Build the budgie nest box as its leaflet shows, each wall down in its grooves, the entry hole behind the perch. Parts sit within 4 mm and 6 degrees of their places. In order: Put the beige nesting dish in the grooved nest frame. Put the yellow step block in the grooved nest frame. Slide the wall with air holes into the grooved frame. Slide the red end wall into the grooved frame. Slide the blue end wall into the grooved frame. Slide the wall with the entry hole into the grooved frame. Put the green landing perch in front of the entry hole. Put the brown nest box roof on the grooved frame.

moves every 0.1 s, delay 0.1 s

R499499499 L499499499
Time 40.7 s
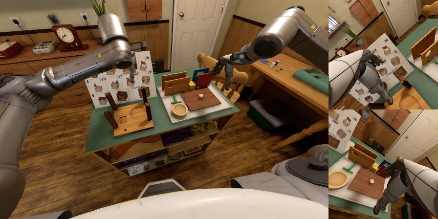C550 R566578362500600500485500599104t509490633i525612635m507613635r489613631e641550292 L460578376500600500515500401104t509510633i525388635m507387635r489387631e389558312 E491550

R499496499 L499497499
R499491498e499493502 L499491498e501492500
R499483498e499485501 L499483498e501484500
R499476498e499478502 L499476498e501477500
R499472498e499477503 L499473498e501475501
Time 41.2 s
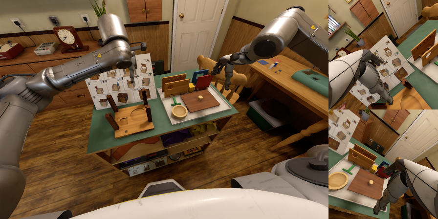C550 R566578362500600500485500599104t509490633i525612635m507613635r489613631e641551292 L460578376500600500515500401104t509510633i525388635m507387635r489387631e389559312 E491550

R499470499e498477504 L499471499e502475502
R499476499e498481503 L499476499e502479501
R500479499e499482502 L499478499e502480501
R499478499e499481502 L499478499e501479500
R499477498e499480502 L499477498e501479500
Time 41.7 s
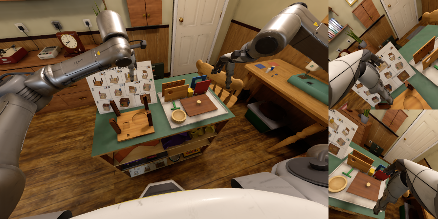C550 R566576362500600500485500599104t509490633i525612635m507613635r489613631e641550293 L460576376500600500515500401104t509510633i525388635m507387635r489387631e389558312 E491550

R499481498e499481501 L499481498e500481500
R499488498e499487501 L499488499e500486500
L499495499
hold
hold
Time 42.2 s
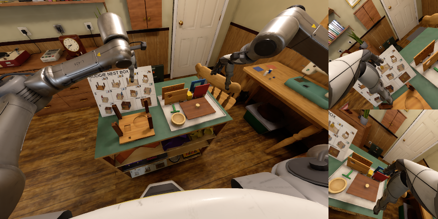C550 R566578362500600500485500599104t509490633i525612635m507613635r489613631e641549292 L460578376500600500515500401104t509510633i525388635m507387635r489387631e389557312 E491550

hold
hold
B500499500
B500495502
B499488505
B498481508
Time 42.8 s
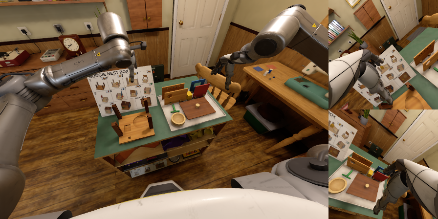C550 R566577362500600500485500599104t509490633i525612635m507613635r489613631e642549292 L460577376500600500515500401104t509510633i525388635m507387635r489387631e389557312 E491550

B497474511
B497468513
B497461516
B497456518
B496451520
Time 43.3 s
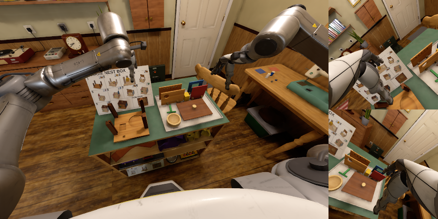C550 R566577362500600500485500599104t509490633i525612635m507613635r489613631e642549292 L460577376500600500515500401104t509510633i525388635m507387635r489387631e389557312 E491550

B496446522
B496442524
B495438526
B495436527
R500499499 B495434527
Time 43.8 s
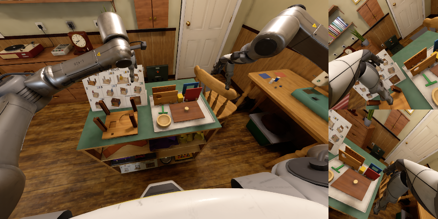C550 R566577362500600500485500599104t509490633i525612635m507613635r489613631e641549292 L460577376500600500515500401104t509510633i525388635m507387635r489387631e389557312 E491550

B495433527
B495433527
B495433528
B495435527
B496437526
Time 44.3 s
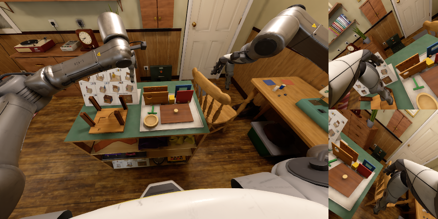C550 R566578362500600500485500599104t509490633i525612635m507613635r489613631e641549292 L460577376500600500515500401104t509510633i525388635m507387635r489387631e389557312 E491550

B496439525
B496443524
B496447522
B496452519
B496458517
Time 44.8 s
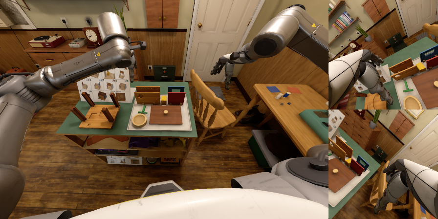C550 R565578362500600500485500599104t509490633i525612635m507613635r489613631e640549293 L460577376500600500515500401104t509510633i525388635m507387635r489387631e388557312 E491550

B497463515
B497469513
B498476510
B499483507
B499490504
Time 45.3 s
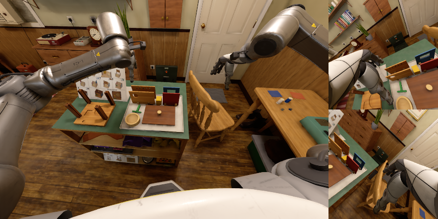C550 R565578362500600500485500599104t509490633i525612635m507613635r489613631e640549293 L459577376500600500515500401104t509510633i525388635m507387635r489387631e388557311 E491550

hold
hold
hold
hold
hold
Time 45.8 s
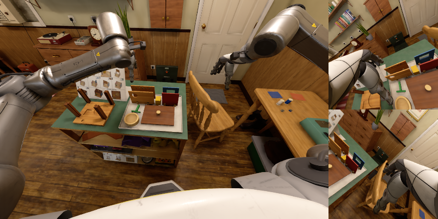C550 R565577362500600500485500599104t509490633i525612635m507613635r489613631e641549293 L460577376500600500515500401104t509510633i525388635m507387635r489387631e389557312 E491550

L501499499
hold
hold
hold
E512492
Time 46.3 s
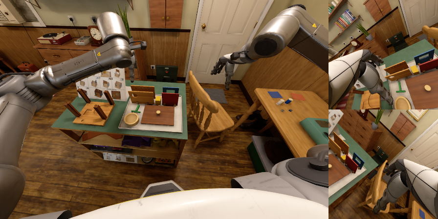C550 R566577362500600500485500599104t509490633i525612635m507613635r489613631e641549292 L460577376500600500515500401104t509510633i525388635m507387635r489387631e389557312 E491550

E537476
E564459
E576451
E565458
hold
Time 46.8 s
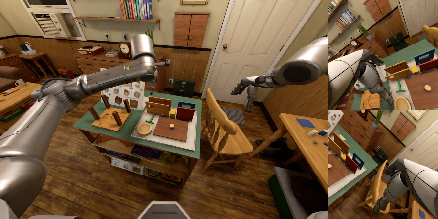C542 R592580343500600500506500600104t509490633i525612635m507613635r489613631e651552259 L492580379500600500494500400104t509510633i525388635m507387635r489387631e408560331 E504542

hold
hold
hold
hold
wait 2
L496508498500498500500
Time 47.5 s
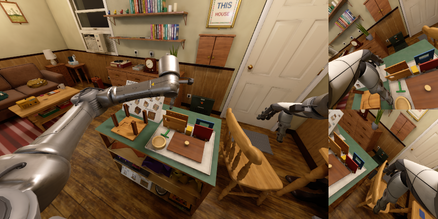C537 R607582329500600500520500598104t509490633i525612635m507613635r489613631e653554237 L512582378500600500480500402104t509510633i525388635m507387635r489387631e423562342 E511537

L492520496500496500500
L487534494500493500500
L482545493500490500500
L480552492500489500500
L480555491500489500500e487533488
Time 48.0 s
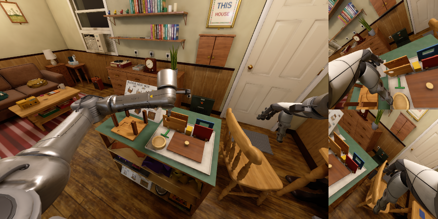C537 R607582329500600500520500598104t509490633i525612635m507613635r489613631e653554237 L507596376500600500490500400104t509510633i525388635m507387635r489387631e419571340 E511537

L481555491500489500500e488532487
L480555491500489500500e489533485
L480555491500489500500e490532484
L480555491500489500500e490531483
L482553492501489500500e493529484
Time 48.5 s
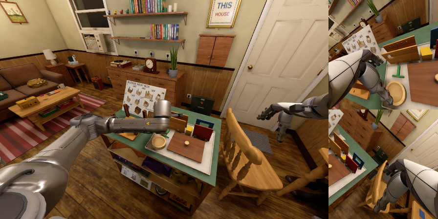C537 R607582329500600500520500598104t509490633i525612635m507613635r489613631e653554237 L497626372500600500511500401104t509510633i525388635m507387635r489387631e412589332 E511537

L485549493500491500500
L490539495500495500500
L495526498
L498513499
hold
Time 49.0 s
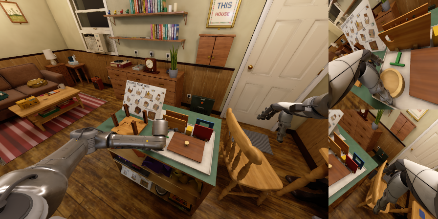C537 R607582329500600500520500598104t509490633i525612635m507613635r489613631e653554237 L491649369500600500524500403104t509510633i525388635m507387635r489387631e410601324 E511537

hold
hold
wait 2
L498498499500499500500
hold
hold
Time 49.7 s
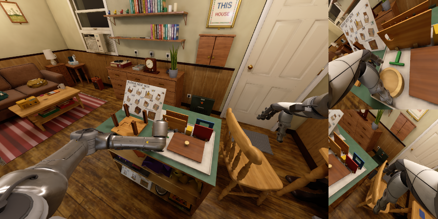C537 R607582329500600500520500598104t509490633i525612635m507613635r489613631e653554237 L491650369500600500525500403104t509510633i525388635m507387635r489387631e410601324 E511537

hold
L500505499
L501511499
L500515499
L499516499e501503498
L499515500
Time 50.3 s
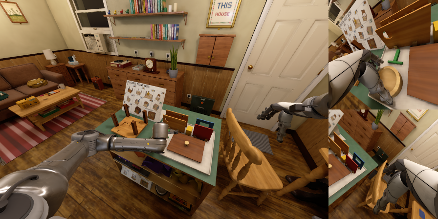C537 R607582329500600500520500598104t509490633i525612635m507613635r489613631e653554237 L491654369500600500525500403104t509510633i525388635m507387635r489387631e411604323 E511537

L499512500
L499507499
hold
L499500499
hold
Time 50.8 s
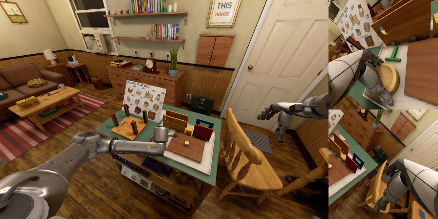C537 R607582329500600500520500598104t509490633i525612635m507613635r489613631e653554237 L491660369500600500525500403104t509511633i525388635m507387635r489387631e411605322 E511537

Li500502500m500502500r500502500
Li500505501m500505500r500505500
Li500505500r500505500
Li500506500m500505500r500505500
Lm500505500r500505500
Li500505500m500505500r500505500
Li500505500m500501500r500505500
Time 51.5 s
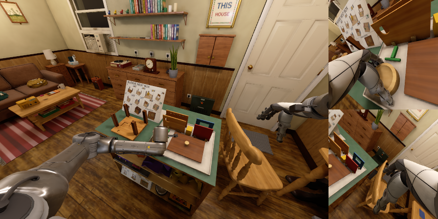C537 R607582329500600500520500598104t509490633i525612635m507613635r489613631e653554237 L491660369500600500525500403100t509511633i525396635m506394635r489395631e411605322 E511537

Li500505500m500499500r500505500
Lt500492502i500501500m500501500r500505500
Lt501485504i500504501m500504500
Lt501478504i499508501m500506500
Lt500479504i499511501m500506500
L499498500t500480503
L499494499t500482503r500504501
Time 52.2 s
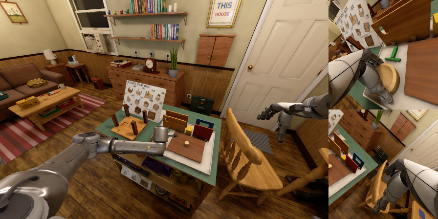C537 R607582329500600500520500598104t509490633i525612635m507613635r489613631e653554237 L491660369500600500525500403096t509508634i525398635m506395635r489398631e411605322 E511537

L499488499t500482503
L498481499t499482503m500507500
L499476499t499482503r500503500
L499478499t499482503
L499484500t499482503
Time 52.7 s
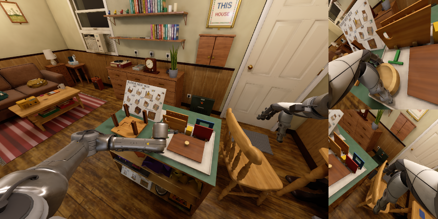C537 R607582329500600500520500598104t509490633i525612635m507613635r489613631e653554237 L491652369500600500525500403095t509508634i525398635m506395635r488399632e410603323 E511537

L499492500t499482503
Lt499482503r501504500
Lt499482503
Lt499482503
L498498499500501500500t499482503
L494492503500502500500t498482503e494491503
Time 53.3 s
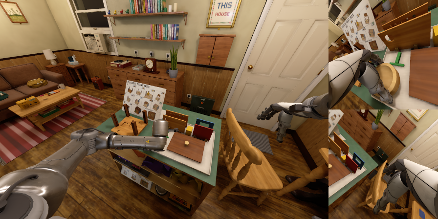C537 R607582329500600500520500598104t509490633i525612635m507613635r489613631e653554237 L491649369500600500525500403095t509508634i525398635m506395635r489399631e410601324 E511537

L488484508500503500500t498482503e488485504
L479474515500505500500t498482503e479478503
L472466521500506499500t498482503m500506500e473471502
L468461523500507500500t498482503e470468500
L467459525500508500500t498482503e470466498
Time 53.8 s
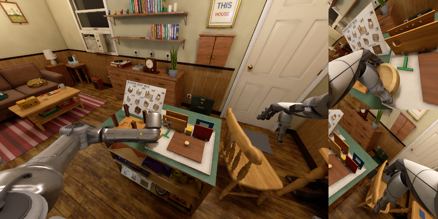C537 R607582329500600500520500598104t509490633i525612635m507613635r489613631e653554237 L483639376500600500518500402096t509508634i525398635m506395635r489399631e401592325 E511537

L466461526500508500500t498482503e470465496
L463464528500509500500t498482503
L460470530501510500500t498482503
L457478532501510499500t498482503
L456487534500510499500t498482503
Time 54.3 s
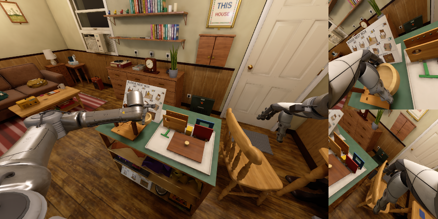C537 R607582329500600500520500598104t509490633i525612635m507613635r489613631e653554237 L465620391500600500501500400096t509508634i525398635m507395635r489399631e385574322 E511537

L455496534500510500500t498482503
L459508531501510500500t498482503e489492492
L465519526501508499500t498482503
L478530516501505500500t498482503
L489539507501502500500t497483503
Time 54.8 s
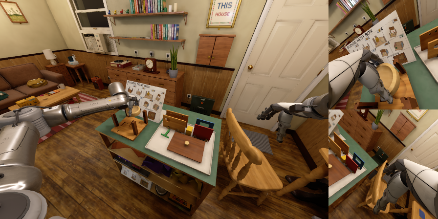C537 R607582329500600500520500598104t509490633i525612635m507613635r489613631e654554237 L443621408501600499482499402096t509508634i525398635m507395635r489399631e378568317 E511537

L496543502t497483503
L499544499t497482503
L501543498t497482503
L501542498t497482503
L500534498t497482503e509519500
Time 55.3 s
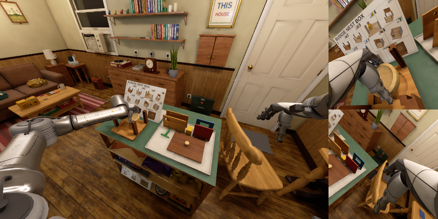C537 R607582329500600500520500598104t509490633i525612635m507613635r489613631e654554237 L440643411501600500480500402096t509509634i525398635m507395635r489399631e380580316 E511537

L500525498t497482503e507512501
L500512498t497483503e505507501
Lt497483502
Lt497483502
Lt497483502
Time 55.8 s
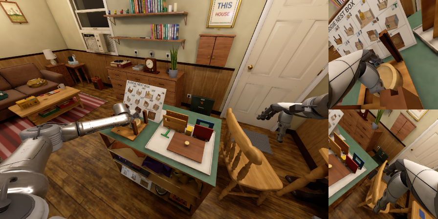C537 R607582329500600500520500598104t509490633i525612635m507613635r489613631e654554237 L440654410501600500480500402096t509508634i525398635m507395635r489399631e382586315 E511537

Lt497483503
Lt497483503
L500499499t497483503
L501499499t497483503
Lt497483502
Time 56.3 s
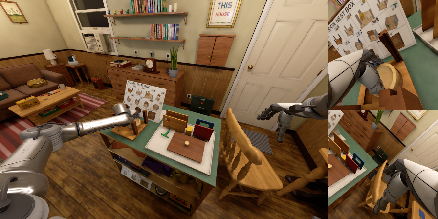C537 R607582329500600500520500598104t509490633i525612635m507613635r489613631e654554237 L440654410501600500480500402095t509508633i525399635m507395635r489399631e382586315 E511537

Lt497483502
Lt496483502
Lt496483503
L500501498t496484503
L500506497t496483503
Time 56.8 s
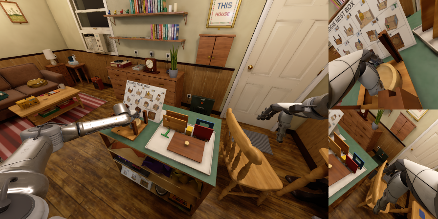C537 R607582329500600500520500598104t509490633i525612635m507613635r489613631e654554237 L441655410501600500480500402095t509508633i525399635m506396635r489399631e383586315 E511537

L501509497t496483502
L500510499t496483502
L499507500500500500500t496483502
L500503499t496483502
Lt496484503
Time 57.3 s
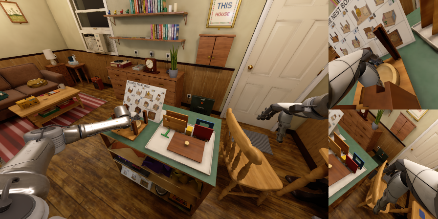C537 R607582329500600500520500598104t509490633i525612635m507613635r489613631e654554237 L441659410501600500480500402095t509508633i525399635m506396635r489399631e384589315 E511537

Lt496484503r500504500
Lt496483503
Lt498491502i500505501m500503501r500502500
L499499499t500499500i501500500m500501500r501500500
Lt500499500i500499500m500499500r500499500
Lt500499500r500499500
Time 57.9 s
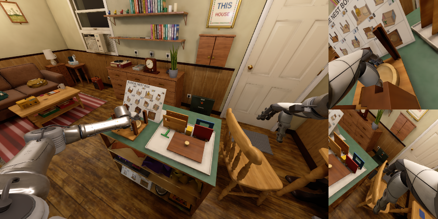C537 R607582329500600500520500598104t509490633i525612635m507613635r489613631e654554237 L441659410501600500480500402097t509510633i525398636m507395635r489399631e384589315 E511537

L500498499t500500501i499499500m500499500r500499500
L500496499i500499500m500498500r500498500
L500490499t500501500i500495500m500495500r500495500
L499480499i500491500m500493500r500492500
L499468499t500501500i500493500m500495500r500491500
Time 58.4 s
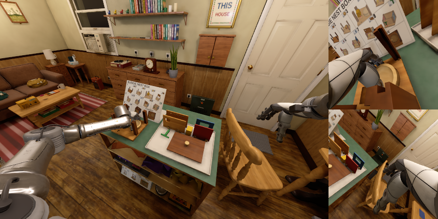C537 R607582329500600500520500598104t509490633i525612635m507613635r489613631e654554237 L441658410501600500480500402101t509511633i525395635m507392635r489396631e383588315 E511537

L500456499t500499500
L500450499i500499500
L500448499e494469506
L499455499
L499467499
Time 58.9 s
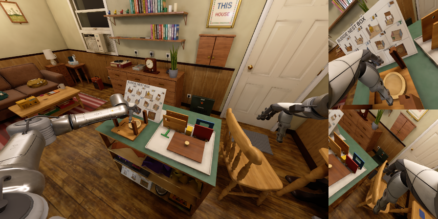C537 R607582329500600500520500598104t509490633i525612635m507613635r489613631e654554237 L441635410501600500480500402104t509510633i525388635m507388635r489387631e379575316 E511537

L499480499
hold
hold
L500500499
hold
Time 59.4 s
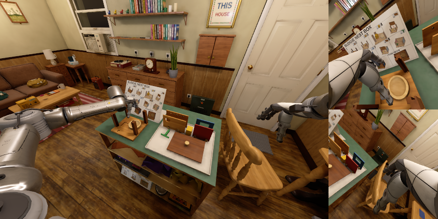C537 R607582329500600500520500598104t509490633i525612635m507613635r489613631e654554237 L441626410501600500480500402104t509510633i525387635m507388635r489387631e377570316 E511537

Li499500500m500501500
Li497500500m499516499r499509501
Li494500500m498543486r499539495
Li493501499m499559462r500566467
Li494500499m501547449r501557446
Lm502523460r502529451
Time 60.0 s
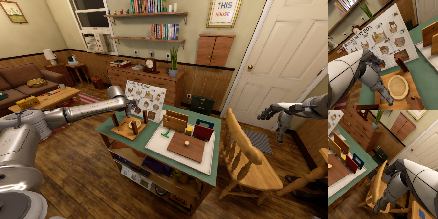C537 R607582329500600500520500598104t509490633i525612635m507613635r489613631e654554237 L441626410501600500480500402085t509510633i520388635m505430621r487428625e377570316 E511537

Li499499500r501506473
Lm501501494r501502491
Lm500500498r500500494
Lr500499496
hold
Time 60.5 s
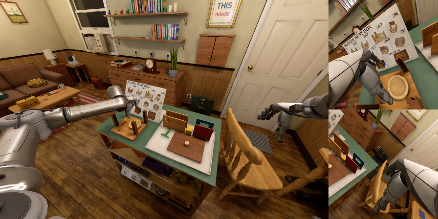C537 R607582329500600500520500598104t509490633i525612635m507613635r489613631e654554237 L441626410501600500480500402074t509510633i517387634m507453580r490458574e377570316 E511537

hold
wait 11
L502491499t501496501i500505501
L508483498500501500500t501492501i499509501
L526483494500502500500t502489501i500511501
L546487491501503500500t502489500i500511500
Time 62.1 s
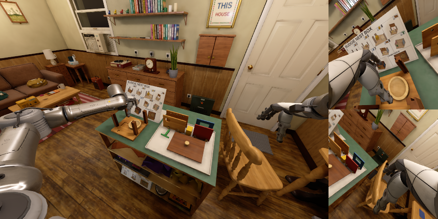C537 R607582329500600500520500598104t509490633i525612635m507613635r489613631e654554237 L442622410501600500480500402068t509507634i517393635m507453580r489457571e378569317 E511537

L557491489501504501500t502490500i500510500
L561493489501504501500t501495500i500505500e532506523
L561495489500504501500t501495500i500504500
L561495488501504500500t500495500i500505500
L560497488501504500500t500499500i500502500
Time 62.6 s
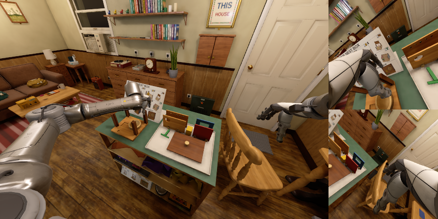C537 R607582329500600500520500598104t509490633i525612635m507613635r489613631e654554237 L471618405499600501473501404048t511493634i516405635m507453580r489457571e392571327 E511537

L560499488501504500500t500497500i500503500
L561502488501504501500t500501500i500499500e546507518
L561504489501504501500e548505516
L560505489501505500500t500501500e549507513
L559508488501505500500e549509509
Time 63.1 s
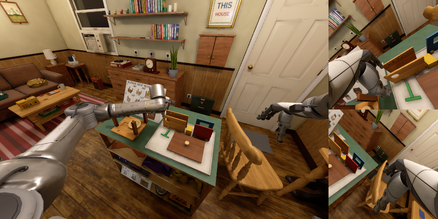C537 R607582329500600500520500598104t509490633i525612635m507613635r489613631e653554237 L505619399498600502466501406044t512491634i516408635m507453580r489457571e415576337 E511537

L558510488502504500500e551510506
L558511489502504500500e552507504
L555516489501504500500
L549522490501503499500
L534531493501502499500
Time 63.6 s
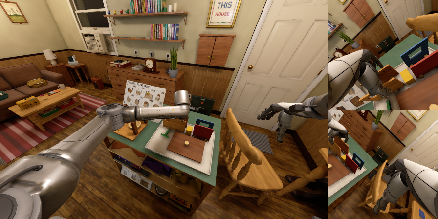C537 R607582329500600500520500598104t509490633i525612635m507613635r489613631e653554237 L537625394497600504459502409045t512491634i516408635m507453580r489457571e442579340 E511537

L518538496
L506535499501501499500
L499527500e505513494
L497515499
hold
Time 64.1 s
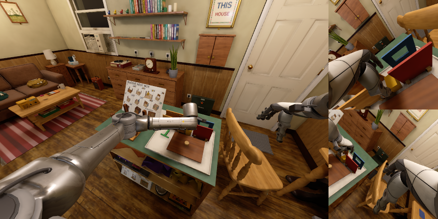C537 R606582329500600500520500598104t509490633i525612635m507613635r489613631e653554237 L548642392497600504456503410045t512491634i516408635m507453580r489457571e453589336 E511537

hold
hold
hold
hold
L497499500
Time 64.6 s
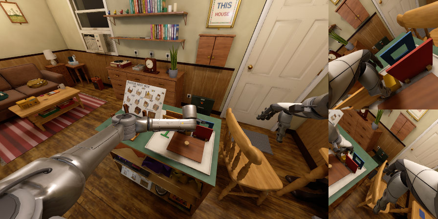C537 R606582329500600500520500598104t509490633i525612635m507613635r489613631e653554237 L547644392498600505456503410045t512491634i516408635m507453580r489457571e453589336 E511537

hold
hold
hold
L499506500
L500514500
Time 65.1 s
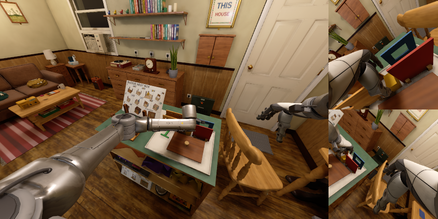C537 R606582329500600500520500598104t509490633i525612635m507613635r489613631e653554237 L547644392498600505456503410045t512491634i516408635m507453580r489457571e452589336 E511537

L499518500
L499518500
L499517500
L499514500
L498507500
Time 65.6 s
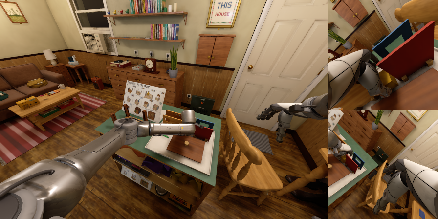C537 R606582329500600500520500598104t509490633i525612635m507613635r489613631e653554237 L547654393498600504456503410045t512491634i516408635m507453580r489457571e454594334 E511537

L498501499
hold
L499499499
Li500502500
Lt501497500i500505500
Li500505500
Lt501497500i500505500
